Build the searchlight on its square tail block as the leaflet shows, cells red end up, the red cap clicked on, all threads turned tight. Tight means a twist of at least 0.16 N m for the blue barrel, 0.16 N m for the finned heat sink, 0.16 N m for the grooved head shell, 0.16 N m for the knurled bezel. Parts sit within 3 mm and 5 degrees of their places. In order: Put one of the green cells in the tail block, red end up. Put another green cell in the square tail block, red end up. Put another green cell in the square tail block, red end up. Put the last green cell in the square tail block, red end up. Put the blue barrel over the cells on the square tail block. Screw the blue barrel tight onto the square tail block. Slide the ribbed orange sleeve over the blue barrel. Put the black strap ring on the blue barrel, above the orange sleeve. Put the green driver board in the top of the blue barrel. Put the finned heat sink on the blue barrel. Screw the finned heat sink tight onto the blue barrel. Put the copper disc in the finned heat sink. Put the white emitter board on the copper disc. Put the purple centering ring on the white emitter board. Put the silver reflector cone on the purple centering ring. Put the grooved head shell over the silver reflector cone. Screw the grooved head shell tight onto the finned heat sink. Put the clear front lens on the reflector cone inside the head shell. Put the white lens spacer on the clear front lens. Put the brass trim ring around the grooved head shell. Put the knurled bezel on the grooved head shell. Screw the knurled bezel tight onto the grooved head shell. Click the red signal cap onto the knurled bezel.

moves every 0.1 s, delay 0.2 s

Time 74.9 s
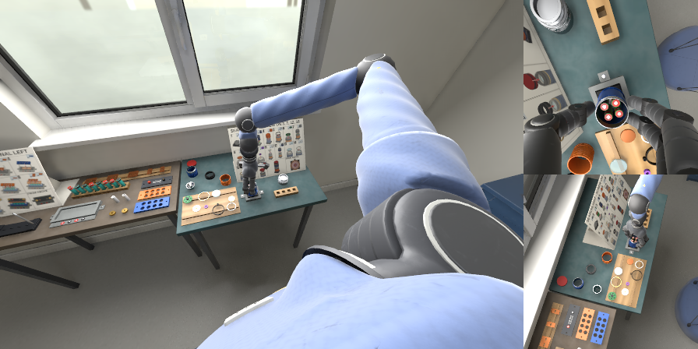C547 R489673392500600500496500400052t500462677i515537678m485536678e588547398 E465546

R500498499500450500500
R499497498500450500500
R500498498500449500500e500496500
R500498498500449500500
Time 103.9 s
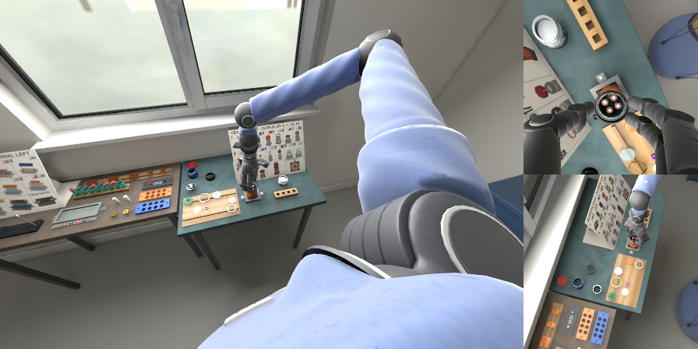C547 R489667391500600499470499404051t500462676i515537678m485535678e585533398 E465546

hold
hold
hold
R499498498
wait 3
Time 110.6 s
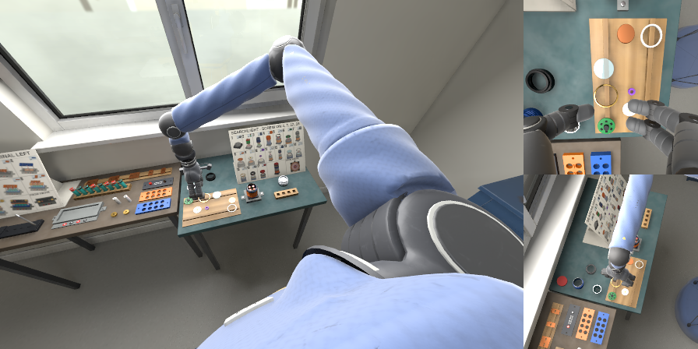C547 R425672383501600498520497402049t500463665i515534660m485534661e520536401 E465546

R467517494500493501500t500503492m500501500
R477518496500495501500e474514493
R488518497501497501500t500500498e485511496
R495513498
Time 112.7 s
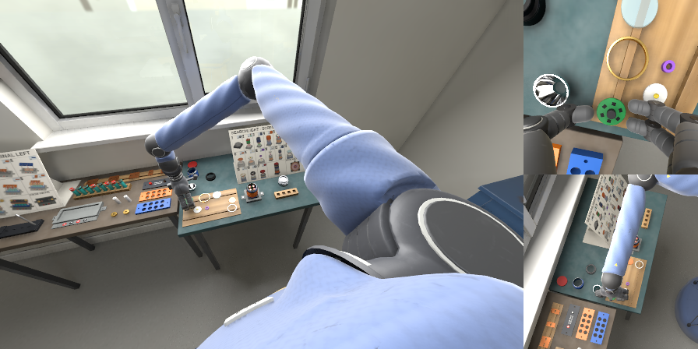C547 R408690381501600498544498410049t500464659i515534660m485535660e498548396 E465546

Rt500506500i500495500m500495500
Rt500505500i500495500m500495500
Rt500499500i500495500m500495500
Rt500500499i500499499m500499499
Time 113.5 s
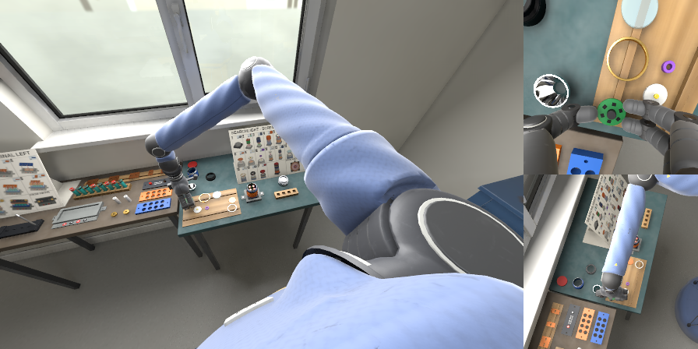C547 R408690381501600498544498410035t500470658i515527660m485528660e498548396 E465546

Rm500497499
hold
R500499499i500497499
R500494499
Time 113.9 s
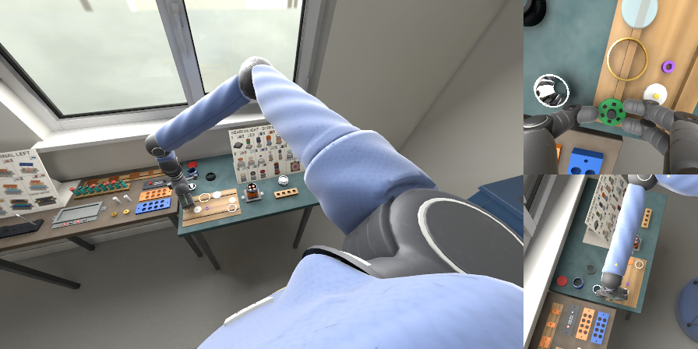C546 R408690381501600498544498410034t500471658i515527660m485527660e498548396 E465546

R502488499
R511479500
R524473502500499500500e525481507
R541472505500498500500e542477511
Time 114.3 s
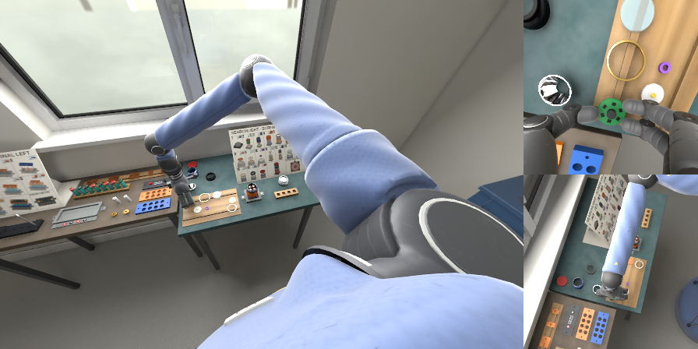C547 R409687381501600498544498410033t500471658i515526660m485527660e499547396 E465546

R554474506499497500500e553480512
R562479507499496500500e559484511
R564482508500496499500e562485509
R565485507500497499500e562488506
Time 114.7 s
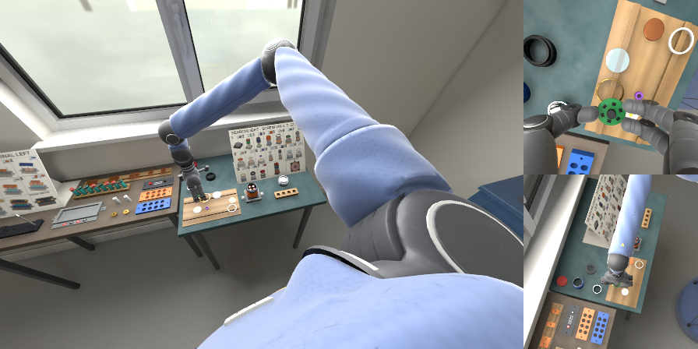C547 R427676384500600498547498412033t500471658i515526660m485527660e515538401 E465546

R565487507499497499500e563491503
R566488508499496499500e565492500
R566490508499496499500e565495497
R565491508500497499500e565496494
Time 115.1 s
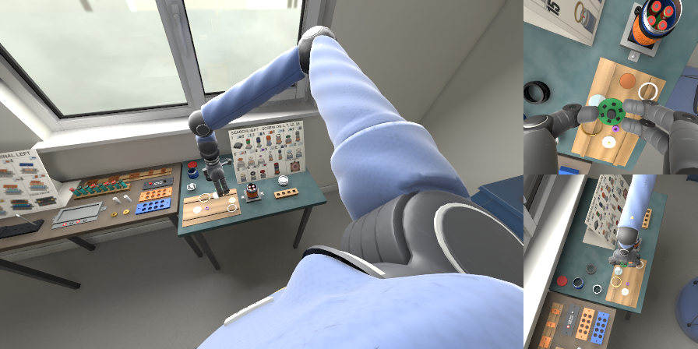C547 R453671387500600498552499414033t500471658i515526660m485527660e542531403 E465546

R564494507500497499500e566503492
R555497505500497499500e561515491
R544500504500497499500e551520492
R525504502
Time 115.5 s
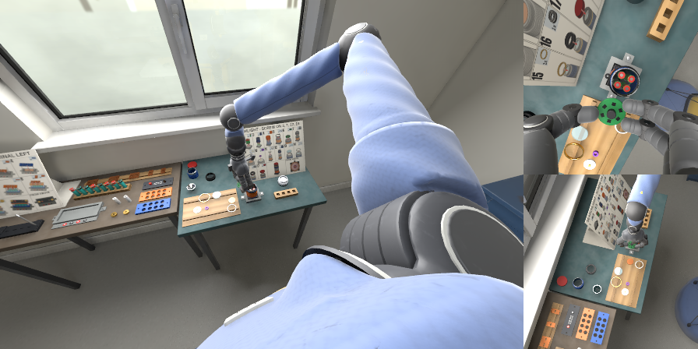C547 R480668390500600498556499417033t500471658i515526660m485527660e570530401 E465546

R508505501
R499506499
hold
hold
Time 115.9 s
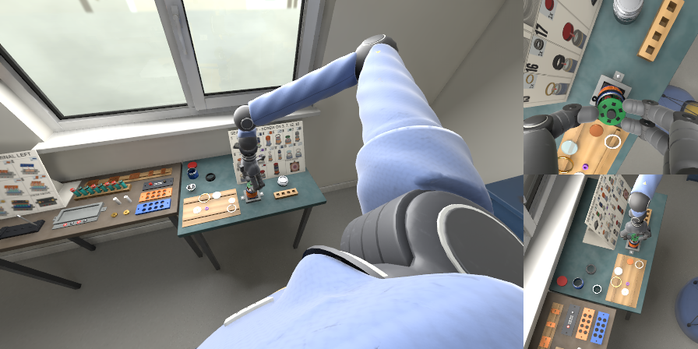C547 R489671391501600498558498418033t500471658i515526660m485527660e583536399 E465546

R501499499
hold
hold
R499502499
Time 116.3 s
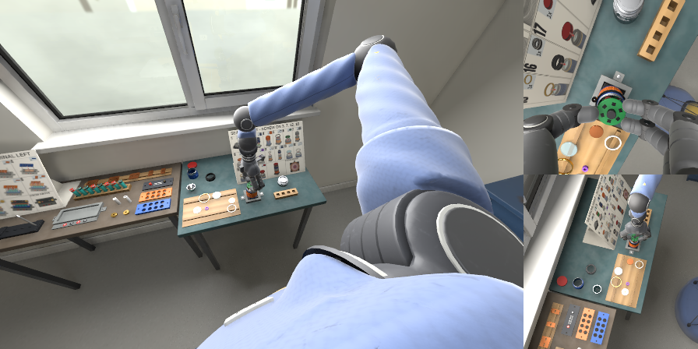C547 R489671391501600498558498418033t500471658i515526660m485527660e583536399 E465546

R500506499m500499500
Rt500501500i500499500
R500501499t500499500i500501500m500501500
Rt500497500i500502500m500502500
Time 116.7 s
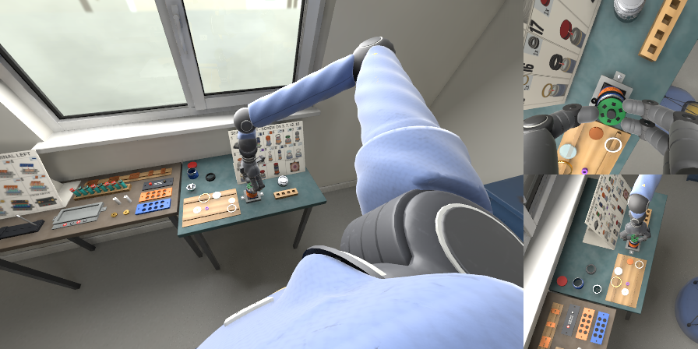C547 R489673391501600498558498418033t500471658i515526660m485527660e583537399 E465546

Rt500496500i500504500m500504500
Rt500495500i500505500m500505500
Rt500495500i500506500m500506500
hold
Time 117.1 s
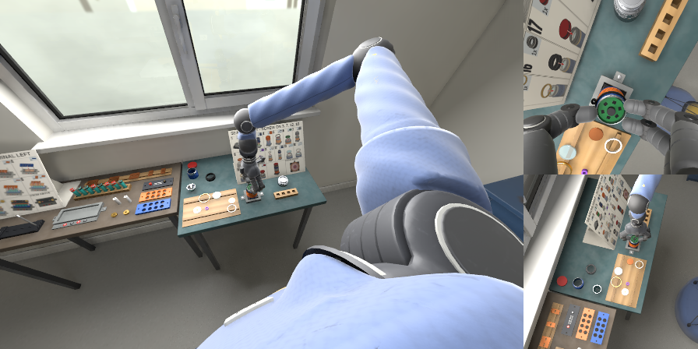C547 R489673392501600498558498418039t500468658i515529660m485529660e583537399 E465546

hold
hold
R501490499t500498503i500505506m500504506
R503482500500498500500t500495509i500506509m500506509
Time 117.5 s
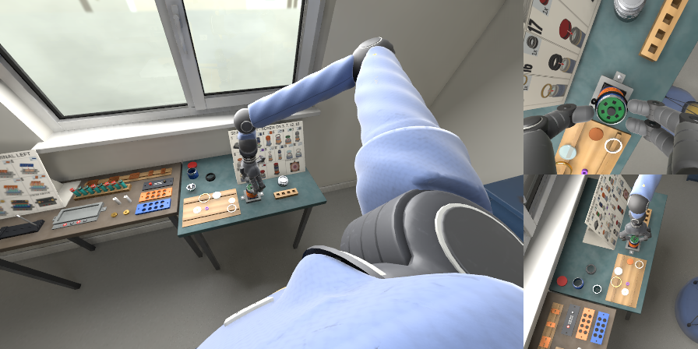C547 R489673392501600498558498418048t500464658i515534660m485534660e583537399 E465546

R513482506500491500500t500494509i500506508m500505508
R526488512500482500500t500495506
R538495519500474501500t500496504e539499486
R546501523500468501500t500499501
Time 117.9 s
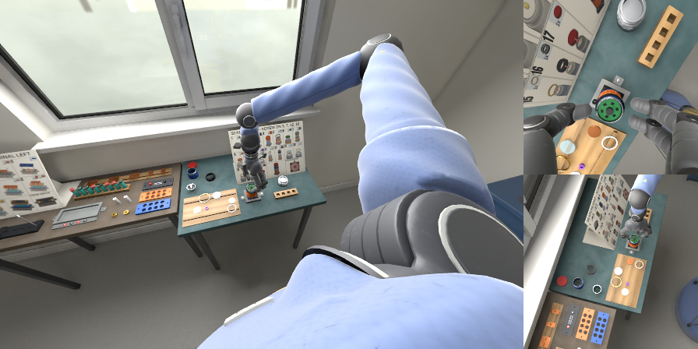C547 R493668394501600499565498424061t500458667i515541669m485541669e587535398 E465546

R549505525501466500500t500502498
R549509524501466500500t500503497
R548511524501466500500t500501499e545520479
R546512523501467500500e542523479
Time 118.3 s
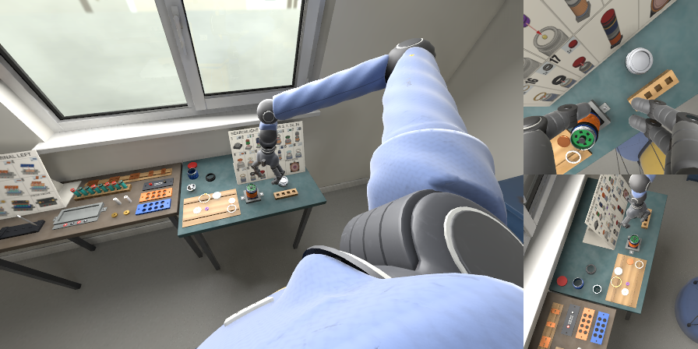C547 R511670403500600499592499460061t500457668i515542670m485541670e604536391 E465546

R539513519501472500500e534525482
R528513514501479500500e522519488
R516512507501489500500
R505509502
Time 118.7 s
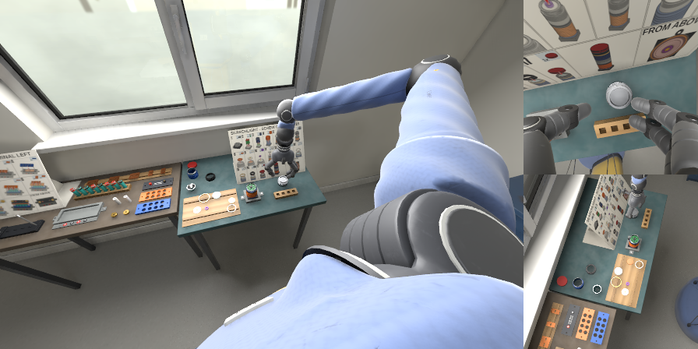C547 R529675413500600499600500503061t500458668i515542670m485541670e621544383 E465546

R499504500
R499501499
hold
hold
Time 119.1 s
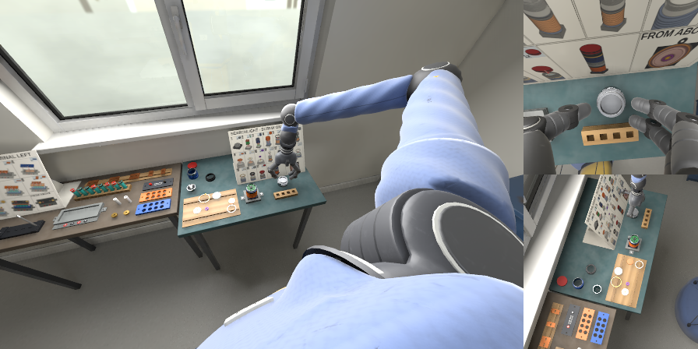C547 R532679414500600500600500509061t500458668i515542670m485541670e623548381 E465546

R500506499e500509500
R500515499
R500520499
R499518500
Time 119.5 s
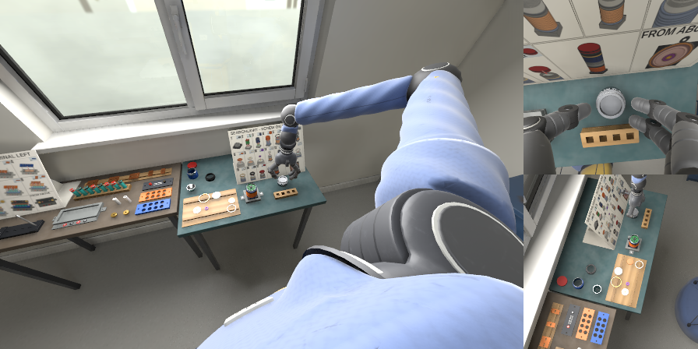C546 R532680414500600500600500509061t500458668i515542670m485541670e623547382 E465546

R499516498
R500510498
R500504499
R500500499
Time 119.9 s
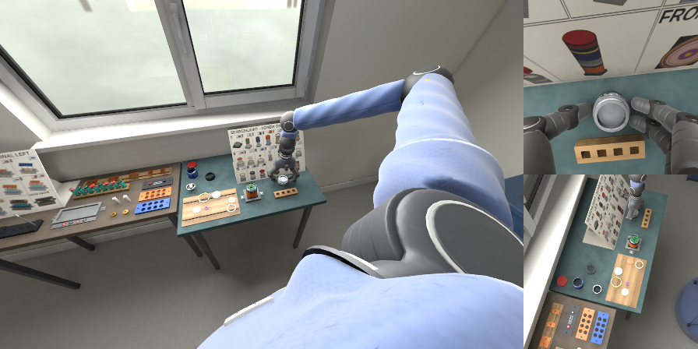C547 R532688414500600500600500509061t500458668i515542670m485541670e621551383 E465546

hold
Rt500502498i500495494m500496494
Rt500505493i500494493m500495493
Ri500495492m500495492
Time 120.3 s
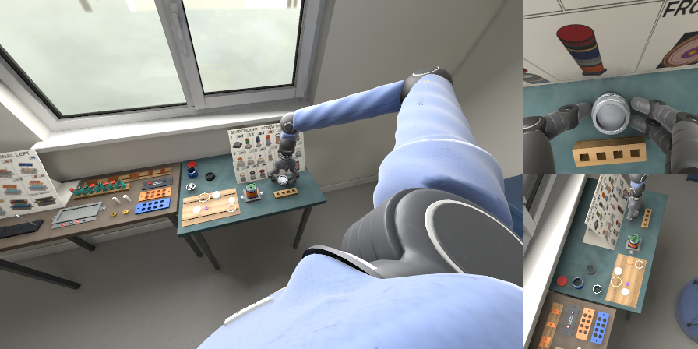C547 R532689414500600500600500509061t500458668i515541669m485541669e621551383 E465546

Ri500496496m500496496
Rt500499504i500500501m500500501
Rt500503505i500498502m500498502
Rt500508502i500495500m500495500
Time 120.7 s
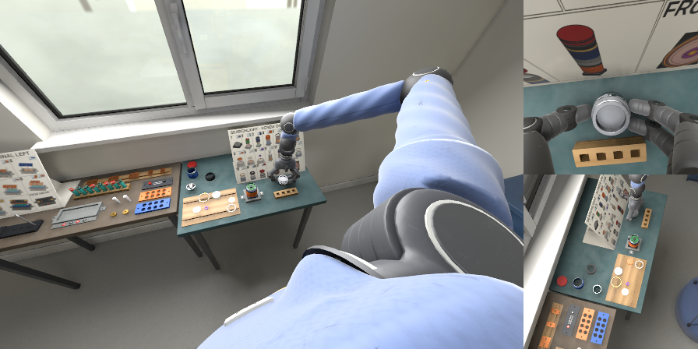C547 R532689414500600500600500509052t500461662i515535661m485535661e621551383 E465546

Rt500509499i500494499m500494499
Rt500509497i500493495m500493495
Rt500509494
hold
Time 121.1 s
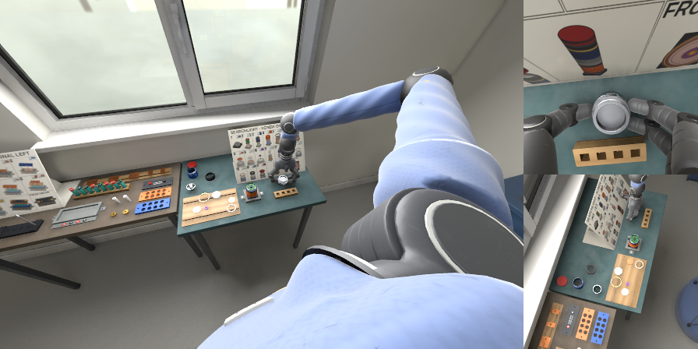C547 R532688414500600500600500509050t500463667i515535663m485535663e621551383 E465546

Ri500495498m500495498
hold
hold
hold
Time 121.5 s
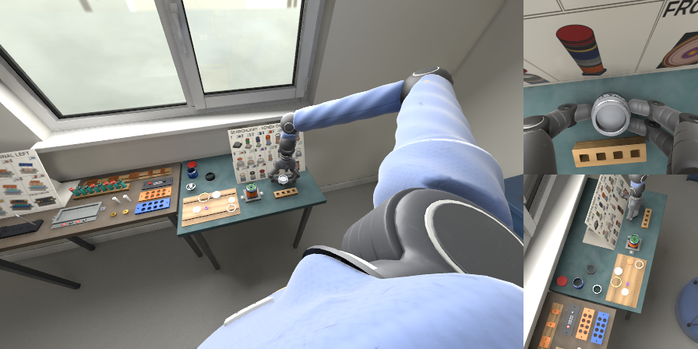C547 R532689414500600500600500509049t500462663i515534660m485534660e621551383 E465546

hold
R500497499
hold
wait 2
R498487499500498500500
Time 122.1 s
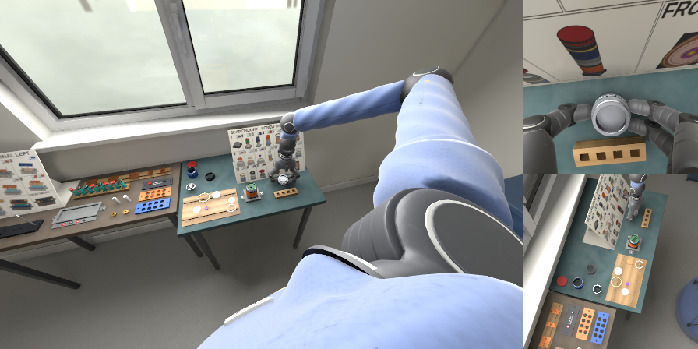C547 R532688414500600500600500509049t500462663i515534660m485534660e621551383 E465546

R495474497500495500500
R485462491500486499500
R474458483500476499500
R462460478500466499500
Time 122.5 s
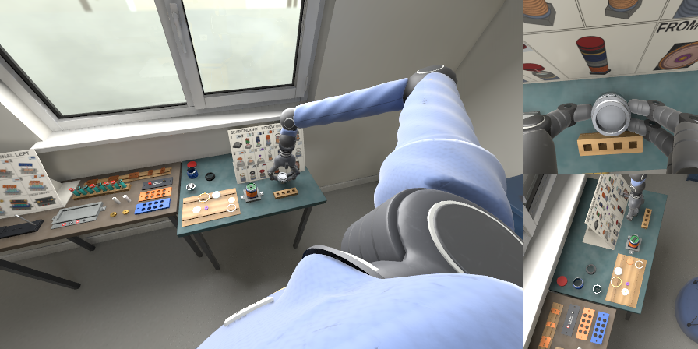C547 R530682414499600500599500514049t500463663i515534660m485534660e622550382 E465546

R456468476500461499500
R454477474499458499500
R453482474499457500500e460486519
R453486473499457500500e459485518
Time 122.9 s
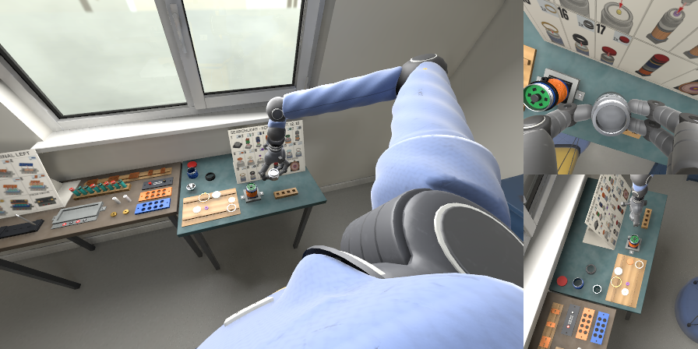C547 R515668405500600501580499559049t500463663i515534660m485534660e615544387 E465546

R455489474500459500500e457488517
R461495477500465500500e463494514
R470499482499472500500e470497511
R484505489499484500500e484503506
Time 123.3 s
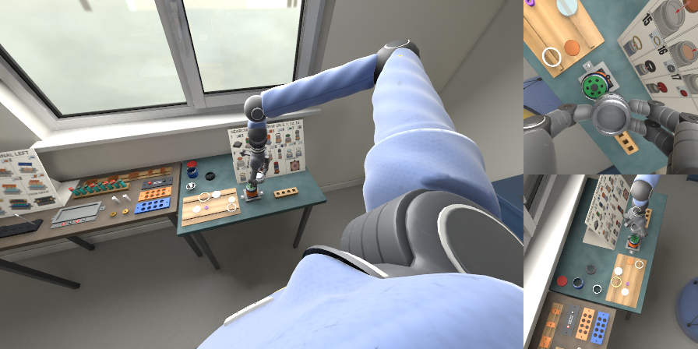C547 R496663395500600501532499595049t500463663i515534660m485534660e597538394 E465546

R494506496t500510497i500495500m500495500e496504502
R500505499
hold
hold
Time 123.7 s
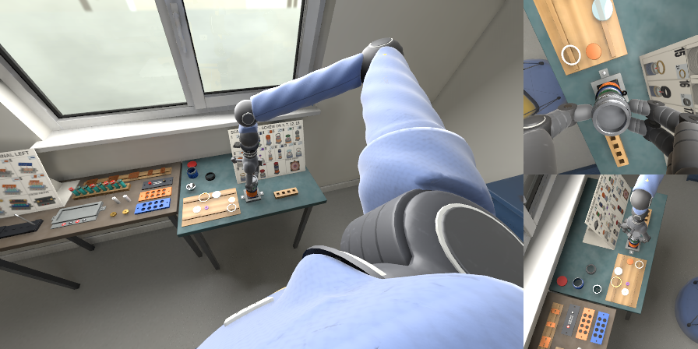C547 R490665391501600500512500599049t500463663i515535661m485535661e588537398 E465546

R499499498
hold
hold
hold
hold
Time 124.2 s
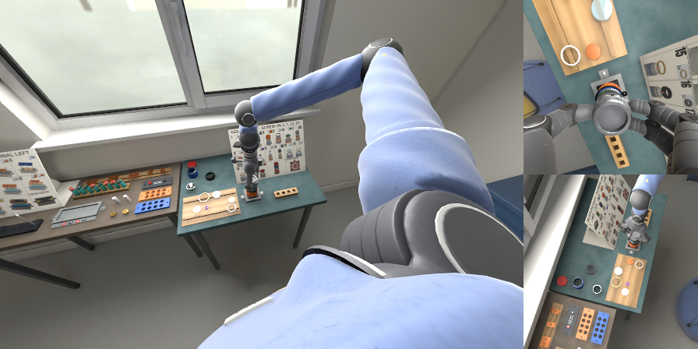C547 R490665392500600500513500599049t500464663i515536662m485536662e588538398 E465546

R498503497501500501500
R496509496502500501500
R496511497502500500500
R498509498
hold
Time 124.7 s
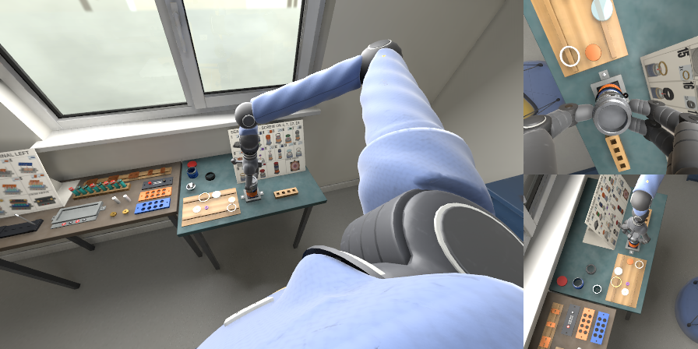C547 R489667391499600501513499599049t500464663i515536662m485536662e587539398 E465546

hold
hold
R500499499500513500500
R499499499500528500500
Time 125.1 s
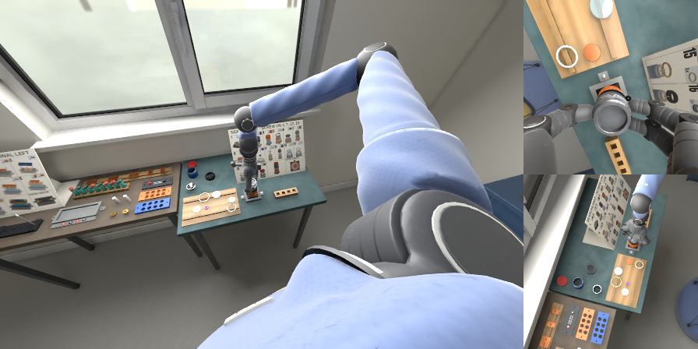C547 R489670391500600502513498599049t500464663i515535662m485535662e586540399 E465546

R499499499500539500500e499504501
R499499499500545500500
R499499499500548500500
R499499499500549501500e502507499
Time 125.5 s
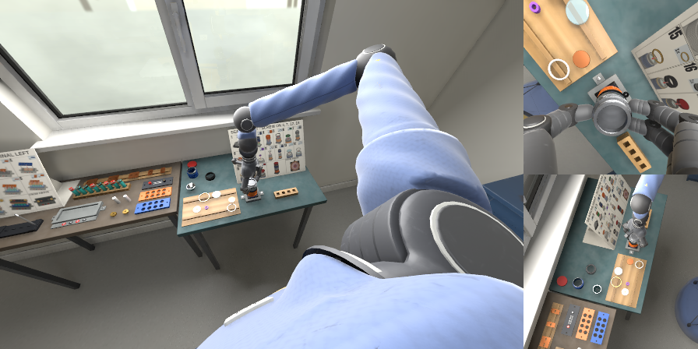C547 R489670391501600502545498589049t500464663i515535662m485535662e585542399 E465546

R499499499500549501500
R500499499500549500500
R499499499500549500500e501506500
R499499499500550500500
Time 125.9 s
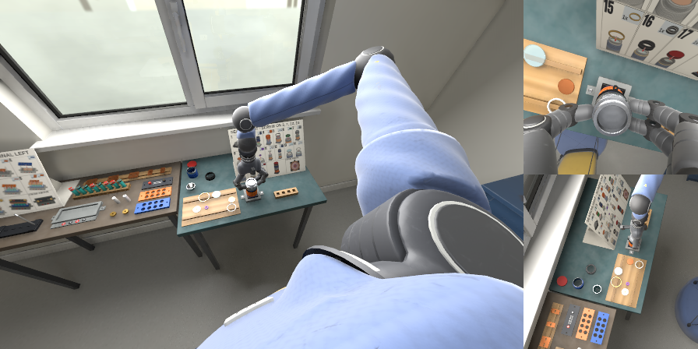C547 R489669391501600502592498539049t500464663i515535662m485535661e585542399 E465546

R499499499500551500500e503506500
R500499500500551500500
R500499500500551501500e505507498
R500499499501551501500
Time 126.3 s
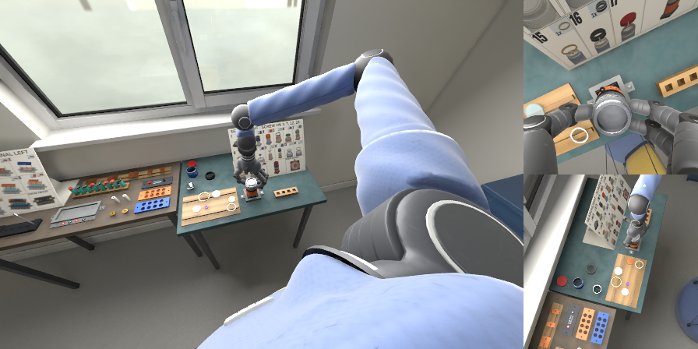C547 R489670391502600500595498468049t500464663i515535662m485535662e585545399 E465546

R500499499501551500500e507505499
R500499499500551500500
R499499499500551500500
R500499499500550500500e508507498
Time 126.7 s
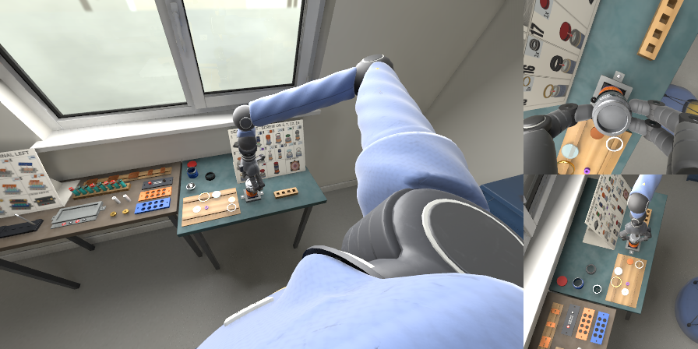C547 R489670392501600499548498412049t500464663i515535662m485535662e587548399 E465546

R500499499501549500500
R500499499501549500500
R500499498500549500500e507506498
R501500498500549500500
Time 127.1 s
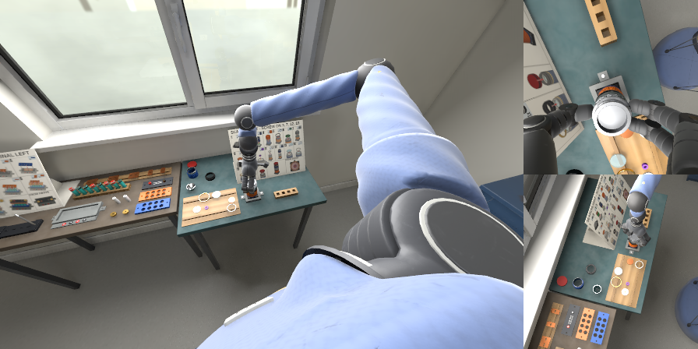C547 R489670392500600498477498403049t500464663i515535662m485535662e589550398 E465546

R500500498500549500500
R500499498500549500500
R500499498500549500500
R500500498500549500500
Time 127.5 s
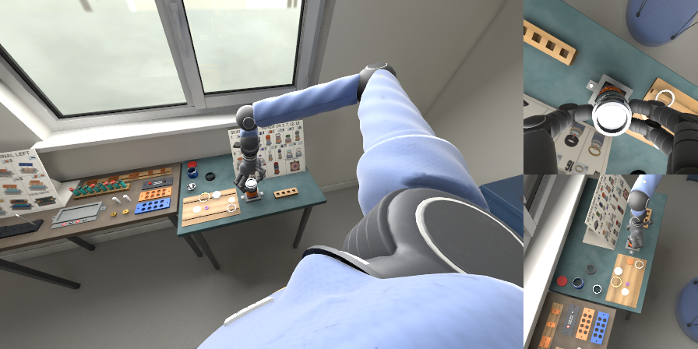C547 R489671392499600498419498442049t500464663i515535662m485535662e591553398 E465546

R500499498500548500500
R499499498500548499500e498497501
R499500498500549499500
R499499498500549500500e499499501
